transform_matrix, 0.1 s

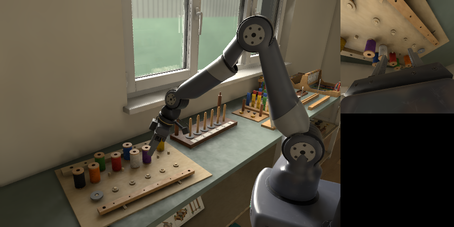R 569 39 150, 40 17 -90, -39 92 0, 59. Base. Camera 160 793 649, 37 -85 -38, -91 -40 1
matrix: -0.828 -0.394 0.398 0.569 -0.356 0.919 0.170 0.039 -0.433 -0.001 -0.902 0.150; gripper: 0.059
base: 0.000 0.000 0.000

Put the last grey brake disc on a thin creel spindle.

matrix: -0.802 -0.456 0.385 0.597 -0.410 0.890 0.199 0.086 -0.434 0.002 -0.901 0.140
